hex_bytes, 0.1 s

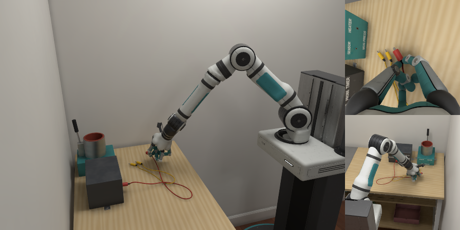R -106 721 1294, -49 82 29, 68 57 -46, 39, tips 0 28 100, 10 -2 147, 16 22 108, -16 21 108, -10 -2 146. Base. Camera 773, 0 37 93, 100 1 0

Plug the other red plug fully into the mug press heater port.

8B677B83680675474EC1B800800800800800800800800800800800800800800800800800800
